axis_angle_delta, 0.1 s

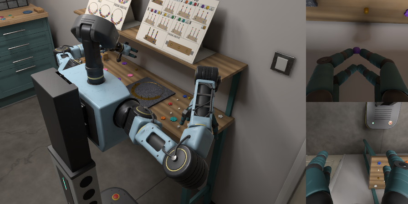R 251 -350 1072, 0 0 -100, 0 100 0, 112, tips 19 -66 131, 19 66 131, -19 66 131, -19 -66 131. L 628 508 952, 84 4 -54, -5 100 0, 9, tips 18 12 130, 19 -14 131, -19 -7 129, -19 7 129. Base. Camera -353 -773 1706, 54 61 -58, 75 -66 1

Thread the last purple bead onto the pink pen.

right position: 0.0 0.0 0.0; rotation: 0.90 -0.41 0.16 0.1; middle: 0.0 0.0 0.0; ring: 0.0 0.0 0.0
left position: -2.4 3.9 3.9; rotation: 0.00 0.01 1.00 4.5; gripper: 0.0; thumb: 0.0 -0.4 -0.2; index: 0.0 0.8 -0.2; middle: 0.0 0.2 -0.1; ring: 0.0 -0.2 -0.1
